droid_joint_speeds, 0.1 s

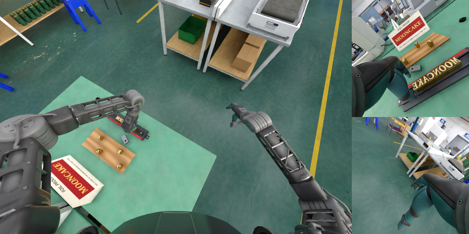R joints -4 50 -13 117 29 -63 33, 479 -329 900, 0 0 -100, 100 0 0, 96, tips 15 -12 123, 21 106 124, 4 106 125, -13 107 122. L joints 73 41 -104 90 -90 101 21, 419 266 872, -1 -1 -100, 85 -52 -1, 27, tips 15 -18 124, 15 -77 125, 6 -43 71, -10 -40 63. Torso joints 427. Camera 216 0 1565, 36 0 -93, 0 -100 0

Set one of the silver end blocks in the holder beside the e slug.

[-0.01, 0.01, 0.01, 0.01, 0.00, 0.00, 0.00, 0.00, 0.000, 0.000, 0.000, 0.000, 0.000, 0.000, 0.000, 0.000, 0.000, 0.000, 0.000, 0.000, 0.00, 0.01, 0.00, 0.02, 0.00, 0.00, 0.01, 0.71, 0.000, 0.000, 0.000, 0.000, 0.000, 0.000, 0.000, 0.000, 0.000, 0.001, 0.004, 0.010, -0.001]
